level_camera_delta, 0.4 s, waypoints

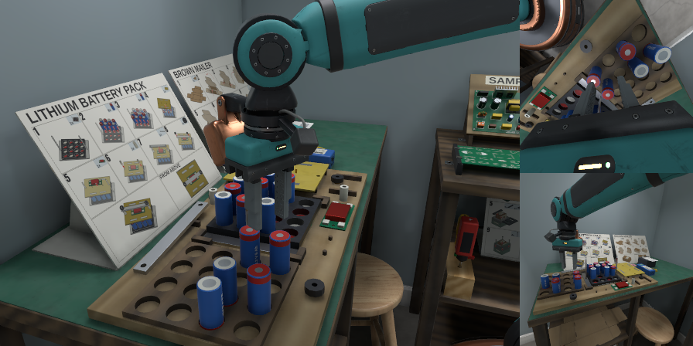R 10 274 512, 0 100 1, -75 1 -66, 40. Camera 1217, 0 38 92, 100 1 0

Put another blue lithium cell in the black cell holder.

R486518441499500500500
